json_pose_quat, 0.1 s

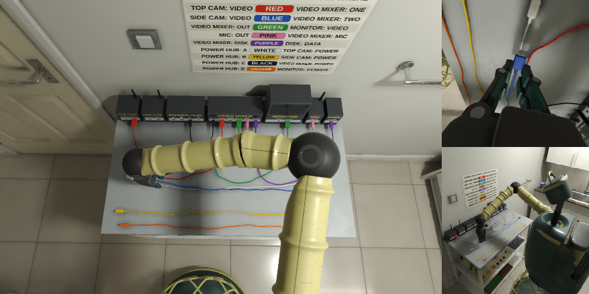R 621 113 73, 1 0 -100, 96 -27 1, 20. Base. Camera 371 -115 1119, 33 -1 -94, -4 -100 0
{"arm": {"position": [0.621, 0.113, 0.073], "rotation": [0.005, 0.795, 0.606, 0.005], "gripper": 0.020}, "base": [0.000, 0.000, 0.000]}

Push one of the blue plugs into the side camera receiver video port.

{"arm": {"position": [0.657, 0.115, 0.089], "rotation": [0.003, 0.876, 0.482, 0.002], "gripper": 0.000}}
